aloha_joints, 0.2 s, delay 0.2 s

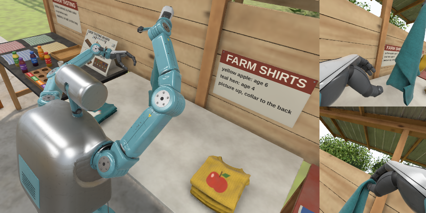R joints 155 21 -92 67 80 -38 54, 635 -18 622, 68 50 -54, 56 12 82, 0, tips 15 43 122, 21 56 125, 5 55 124. L joints 98 60 -55 86 121 -53 21, 621 235 311, 1 -84 -55, -95 16 -26, 45, tips 15 -17 124, 21 -77 125, 4 -77 125. Torso joints 165. Base. Camera -168 -683 906, 61 52 -60, 67 -74 4
[1.703, 1.056, -0.966, 1.498, 2.113, -0.921, 0.373, 0.47, 0.015, -0.017, 0.124, 0.021, -0.077, 0.125, 0.004, -0.077, 0.125, 2.706, 0.365, -1.609, 1.171, 1.388, -0.664, 0.935, 0.00, 0.015, 0.043, 0.122, 0.021, 0.056, 0.125, 0.005, 0.055, 0.124, 0.165, 0.000, 0.000, 0.000]

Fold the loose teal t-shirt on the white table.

[1.703, 1.056, -0.966, 1.498, 2.113, -0.921, 0.373, 0.47, 0.016, -0.017, 0.124, 0.021, -0.076, 0.125, 0.004, -0.077, 0.125, 2.706, 0.365, -1.609, 1.171, 1.388, -0.664, 0.935, 0.00, 0.017, 0.057, 0.116, 0.020, 0.045, 0.120, 0.004, 0.052, 0.123, 0.165, 0.000, 0.000, 0.000]
